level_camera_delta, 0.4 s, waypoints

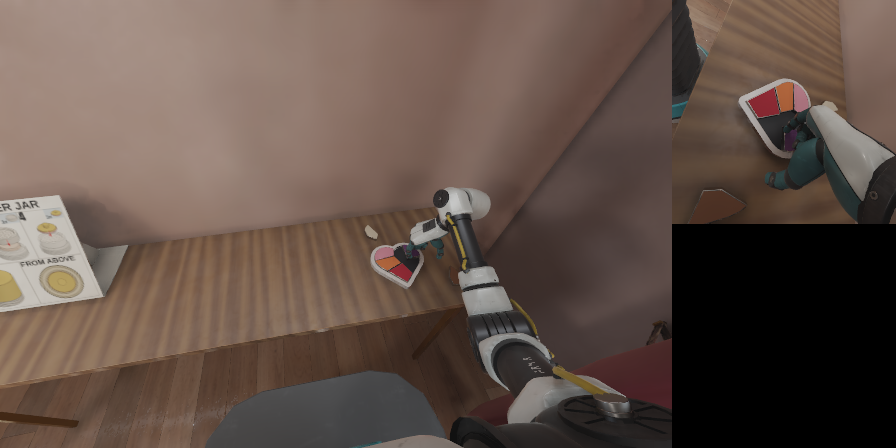R 271 644 448, 23 97 -5, -95 23 19, 47, tips 15 4 125, 15 88 126, 6 44 74, -10 40 66, -21 39 59. Base. Camera 691, 0 74 67, 100 0 0

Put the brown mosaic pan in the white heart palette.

R501511499500500499502t500500500i500503500m500500500r500500500l500500500 B500500500
